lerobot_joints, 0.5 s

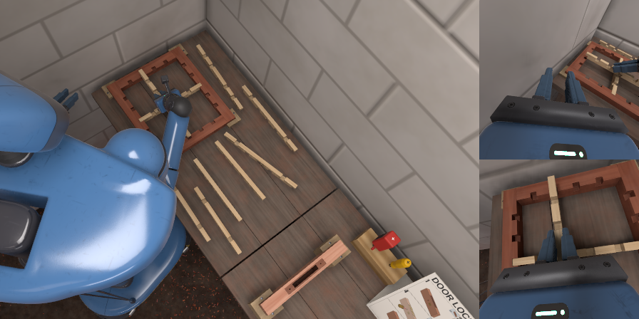R joints 2 -1 108 33 -75 133, 533 -112 59, 49 51 -70, 72 -70 0, 15. L joints 5 -35 135 31 -37 147, 425 179 147, 90 -22 -36, -24 -97 0, 28. Torso joints 613. Base. Camera -199 -420 1482, 35 -3 -94, 16 -98 9
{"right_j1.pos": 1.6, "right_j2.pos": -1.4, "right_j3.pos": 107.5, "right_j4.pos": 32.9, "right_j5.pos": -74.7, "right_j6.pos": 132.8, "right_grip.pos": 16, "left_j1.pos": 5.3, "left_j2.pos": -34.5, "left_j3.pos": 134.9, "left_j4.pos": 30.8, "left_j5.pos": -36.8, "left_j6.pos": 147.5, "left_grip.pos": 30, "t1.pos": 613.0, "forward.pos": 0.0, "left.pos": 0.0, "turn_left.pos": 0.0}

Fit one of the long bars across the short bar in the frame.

{"right_j1.pos": 1.9, "right_j2.pos": -1.3, "right_j3.pos": 106.2, "right_j4.pos": 33.1, "right_j5.pos": -74.2, "right_j6.pos": 131.5, "right_grip.pos": 0, "left_j1.pos": 5.3, "left_j2.pos": -34.6, "left_j3.pos": 134.9, "left_j4.pos": 30.8, "left_j5.pos": -36.7, "left_j6.pos": 147.4, "left_grip.pos": 30, "t1.pos": 613.0, "forward.pos": -0.1, "left.pos": 0.0, "turn_left.pos": 0.0}
